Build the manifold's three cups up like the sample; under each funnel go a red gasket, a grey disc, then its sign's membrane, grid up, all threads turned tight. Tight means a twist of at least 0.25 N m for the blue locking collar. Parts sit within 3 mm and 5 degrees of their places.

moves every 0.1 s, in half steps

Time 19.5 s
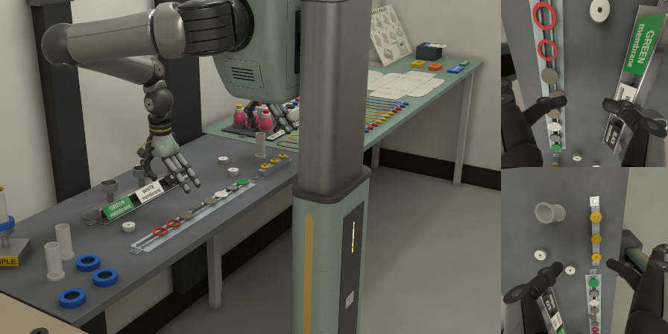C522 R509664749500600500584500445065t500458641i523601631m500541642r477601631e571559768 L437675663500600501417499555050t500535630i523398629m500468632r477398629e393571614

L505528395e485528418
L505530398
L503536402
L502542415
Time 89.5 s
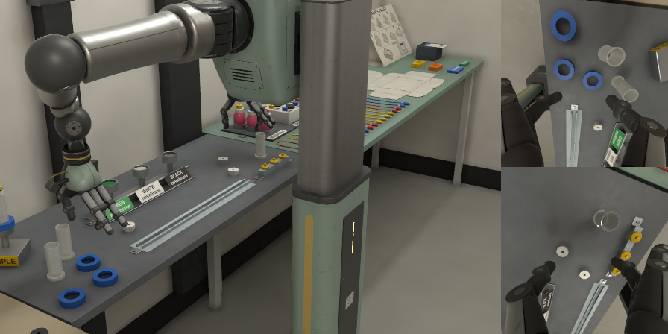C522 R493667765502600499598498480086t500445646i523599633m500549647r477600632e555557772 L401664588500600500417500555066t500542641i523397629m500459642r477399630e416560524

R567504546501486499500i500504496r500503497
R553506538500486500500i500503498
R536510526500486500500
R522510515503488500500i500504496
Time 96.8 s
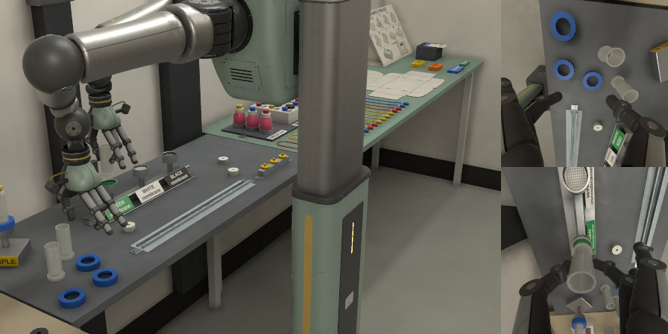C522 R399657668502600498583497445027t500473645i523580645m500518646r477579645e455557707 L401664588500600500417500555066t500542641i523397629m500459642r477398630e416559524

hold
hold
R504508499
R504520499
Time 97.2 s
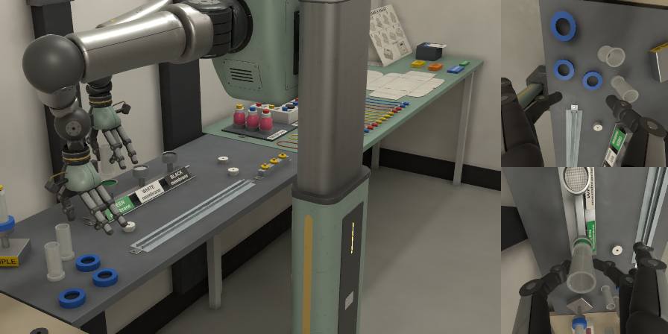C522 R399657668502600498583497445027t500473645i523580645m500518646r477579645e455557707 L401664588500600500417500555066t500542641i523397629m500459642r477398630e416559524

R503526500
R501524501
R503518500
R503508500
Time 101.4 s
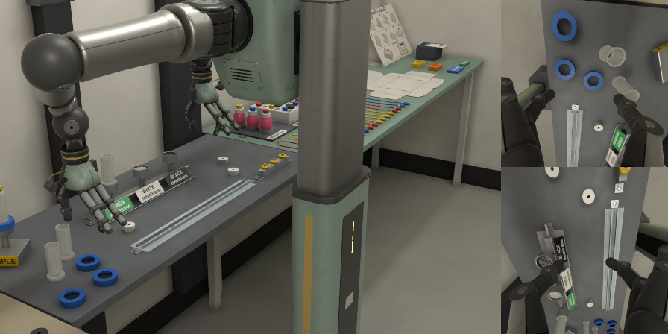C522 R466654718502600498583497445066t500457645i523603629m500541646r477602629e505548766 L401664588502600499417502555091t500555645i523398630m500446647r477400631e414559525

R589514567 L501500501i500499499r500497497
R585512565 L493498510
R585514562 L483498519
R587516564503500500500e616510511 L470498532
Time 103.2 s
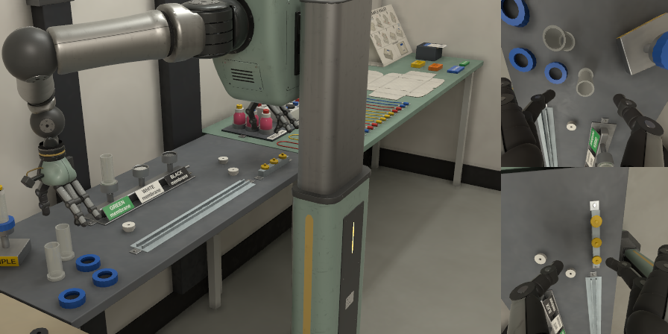C522 R510664751502600498583497445066t500457645i523603629m500541646r477602629e571558768 L383669606502600499417502555092t500555645i523397629m500446647r477400631e398560546

hold
hold
hold
L503512497t500497500m500502500r500498498
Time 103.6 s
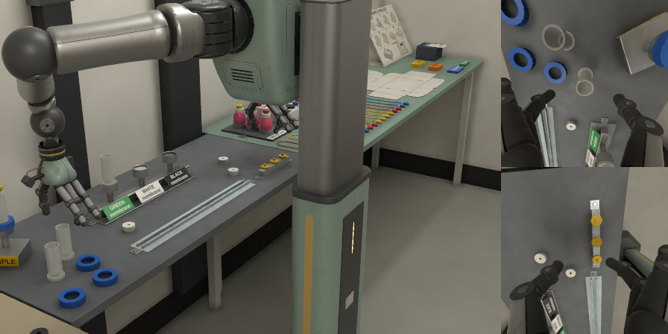C522 R509664751502600498583497445066t500457645i523603629m500541646r477602629e571558768 L383669607502600499417502555092t500555645i523397629m500446647r477400631e398560546

L501528496t500493500m500506500e493504515
Re499502499 L501544496t500490500m500509500
L500554497t500490500m500511500
R501500499 L501552496m500511500r500497497
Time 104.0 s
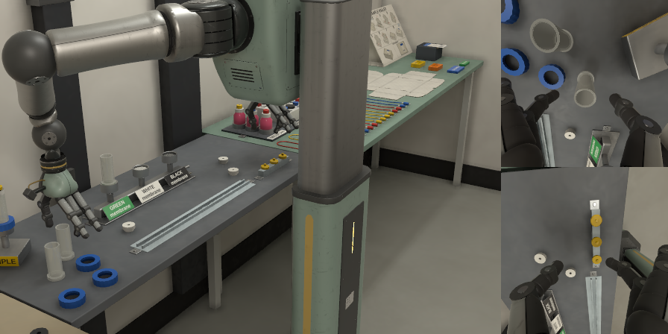C522 R510665751502600498583497445066t500457645i523603629m500541646r477602629e571558768 L383678606502600499417503555076t500548645i523397629m500454647r477401632e397563550

L501540496t500494500m500511500
L501528499t500495500m500512500
L501514499t500494500m500512500
L501504499t500493500m500512500
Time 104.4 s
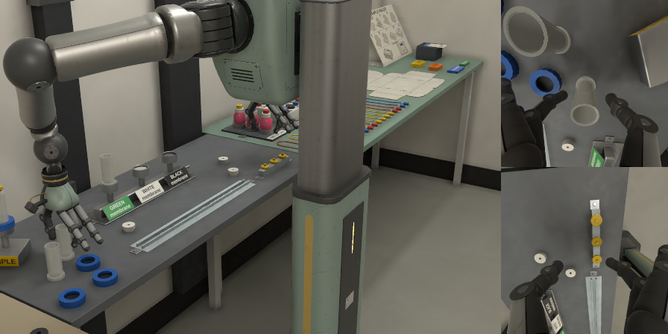C522 R509665751502600498583497445066t500457645i523603629m500541646r477602629e571558768 L383685606502600499417503555057t500542645i523397629m500468647r477401632e396566552

Lt500490500m500512500
Lt500489499m500506499
Lt500488499m500506499
Lt500487500
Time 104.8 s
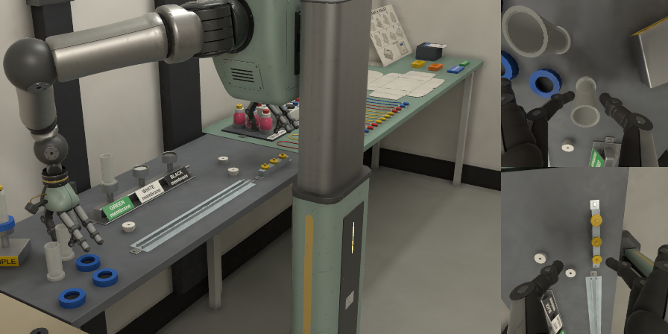C522 R509665751502600498583497445066t500457645i523603629m500541646r477602629e571558768 L383685606502600499417502555036t500531645i523397629m500478646r477401632e396566551

Lt500498499m500505499
L501490499t500495498i500504503m500513496r500499499
L503478500t500490496i500506505m500523491r500502501
L504460504t500484495i500506505m500525490r500505504
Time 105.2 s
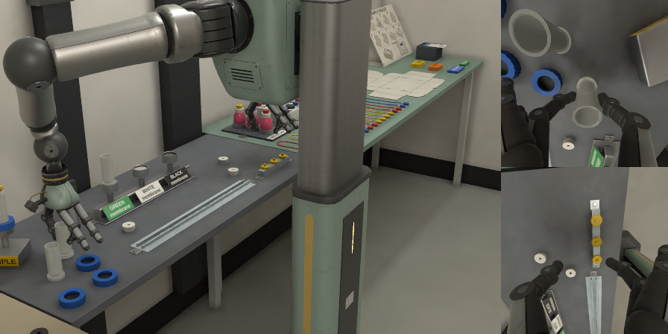C522 R509665751502600498583497445066t500457645i523603629m500541646r477602629e571558768 L383683606502600499417502555029t500528645i523400632m500482646r477403634e397565551

L506444509t500484495i500506505r500505504
L514430523t500482495i500506505r500504503
L523420541i500507505r500503502
L533424557i500507504e482470534
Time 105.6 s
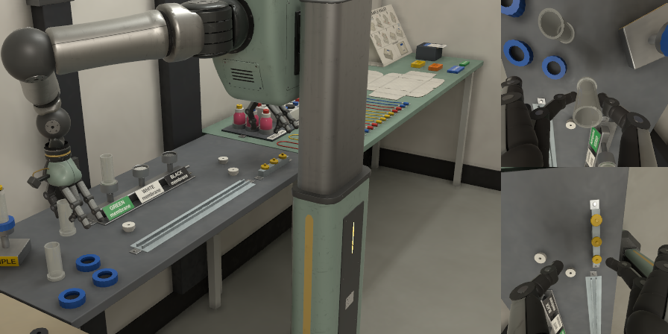C522 R509664751502600499583498445066t500457645i523603629m500541646r477602629e571558768 L386668611502600499417502555028t500527645i523407637m500482646r477409639e397560549

L540432570t500484495i500507504m500524490e478468549
L545442579i500507504r500502501
L549450586i500507504r500502501
L551460587i500507504r500503502
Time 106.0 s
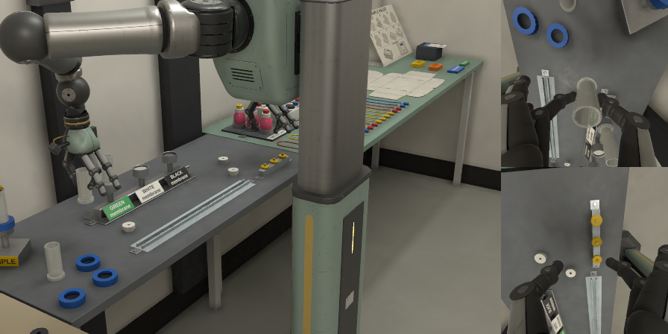C522 R509665751502600498583497445066t500457645i523603629m500541646r477602629e571558768 L395655628502600499417502555027t500527645i523416642m500482646r477412641e392555562

L549466589r500504502e479482590
L551472590e484464604
L552476591e491466609
L549480591i500501500r500503501e498478605
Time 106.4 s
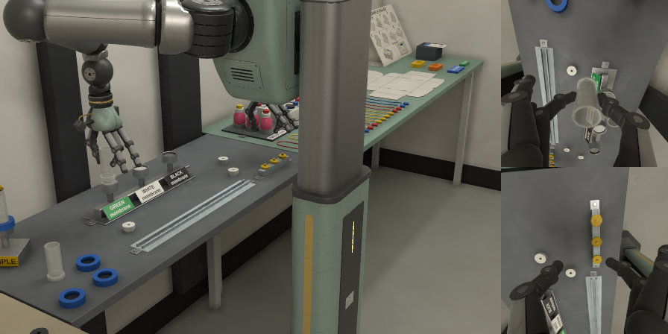C522 R509665751502600498583498445066t500457645i523603629m500541646r477602629e571558768 L406649648502600498417502555027t500527645i523420645m500482646r477416643e388549585

L551482593501500499500e508474609
L549486591i500501500r500504502e516472609
L549490591i500501500r500504502e522488606
L548492593
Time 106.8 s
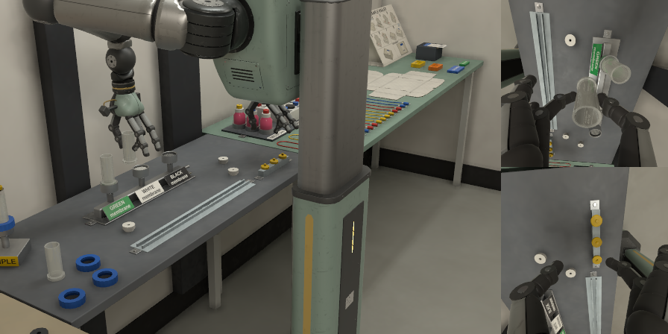C522 R510665751502600498583497445066t500457645i523603629m500541646r477602629e571558768 L417646669502600498417503555027t500527645i523422645m500482646r477420644e391544608

L548496593
L545500593
L545502593
L545506596
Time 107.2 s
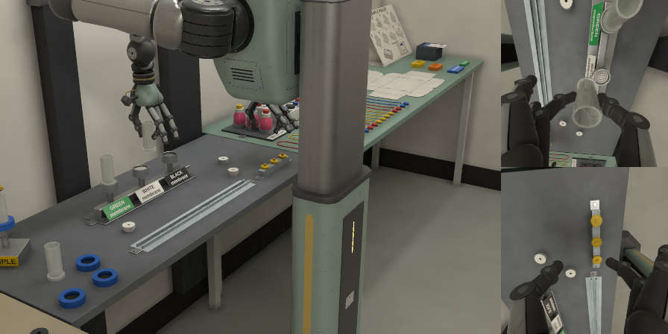C522 R509665751502600498583497445066t500457645i523603629m500541646r477602629e571558768 L427646691503600498417503555027t500527645i523422645m500482646r477422645e399546630

L541510594
L538514591501502501500
L532520588e564516578
L521524574
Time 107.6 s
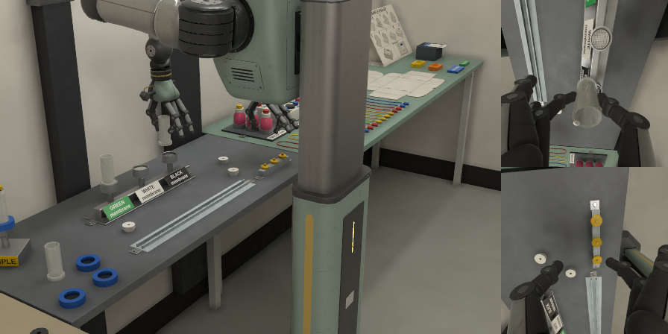C522 R509665751502600498583498445066t500457645i523603629m500541646r477602629e570558768 L436650712503600498417503556027t500527645i523422645m500482646r477422645e412550649

L509526555
L501524535
L494518517
L496510504
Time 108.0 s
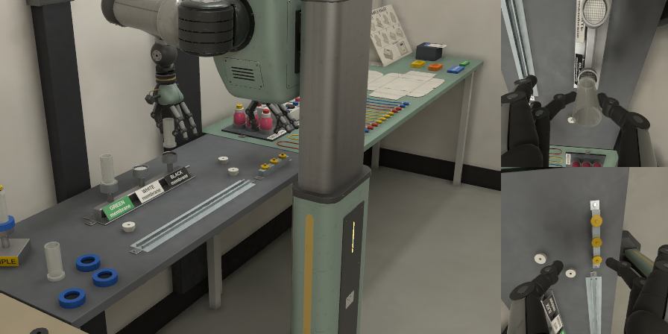C522 R509665751502600498583497445066t500457645i523603629m500541646r477602629e570558768 L436656721503600498417503556027t500527645i523422645m500482646r477422645e420555656

hold
hold
L500496497501500501500
hold
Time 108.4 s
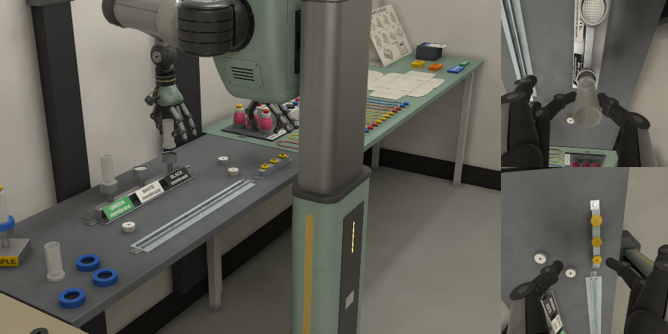C522 R509665751502600498583498445066t500457645i523603629m500541646r477602629e570558768 L436656721502600498417503556027t500527645i523422645m500482646r477422645e420555656

L500500497
L500512494
L502522493
L500526494
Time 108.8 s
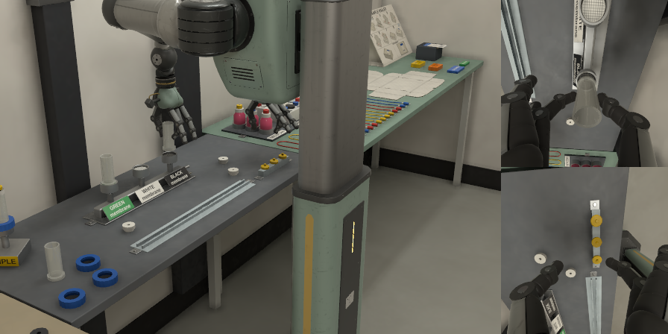C522 R509665751502600498583497445066t500457645i523603629m500541646r477602629e570558768 L436659721502600498417502556027t500527645i523422645m500482646r477422645e420556656

L501524496
L500516497
L500508497
L501502496
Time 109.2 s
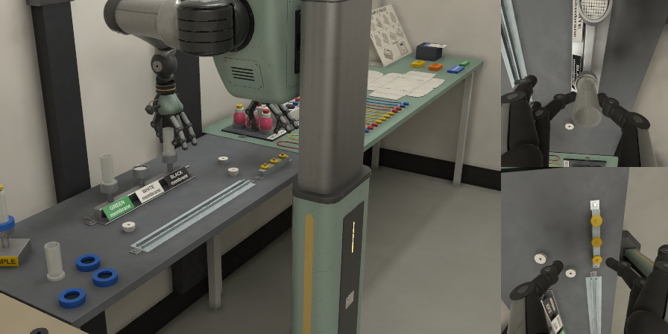C522 R509665751502600498583497445066t500457645i523603629m500541646r477602629e570558768 L436663721502600498417503556027t500527645i523422645m500482646r477422645e421559656

hold
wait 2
L500498497
hold
L499498496
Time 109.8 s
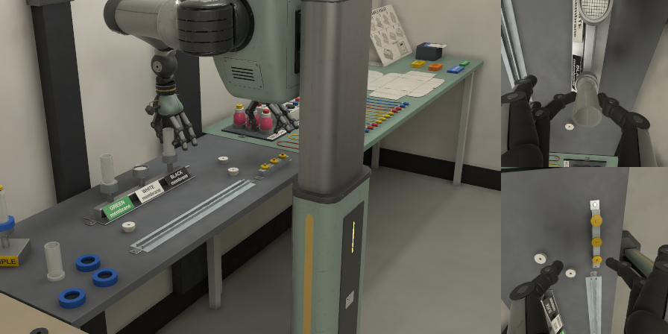C522 R509665751502600498583497445066t500457645i523603629m500541646r477602629e570558768 L436663721502600499417502556027t500527645i523422645m500482646r477422645e421559656

hold
hold
hold
Lt500492498m500513496
L501496496t500499500m500501500
